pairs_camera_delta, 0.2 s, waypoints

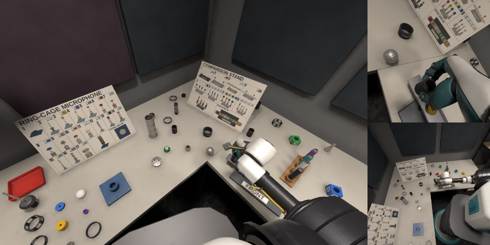R 243 155 709, -5 70 71, 17 -70 69, 23, tips 16 27 124, 25 65 125, 5 65 124, -10 43 56, -22 41 51. Base. Head -18 48. Camera 736, 0 -67 -75

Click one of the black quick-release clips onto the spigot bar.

position x=+0 y=-2 z=-2 rotation rx=-1.0 ry=+0.0 rz=-0.1 grip=-13 thumb thumb_x=+0 thumb_y=-1 thumb_z=+0 index index_x=+0 index_y=+1 index_z=+0 middle middle_x=+0 middle_y=+1 middle_z=+0 ring ring_x=+0 ring_y=+0 ring_z=+0 little little_x=+0 little_y=+0 little_z=+0 | base forward=+0 left=+0 turn_left=-0.1 | head pan=+0.7 tilt=-0.1
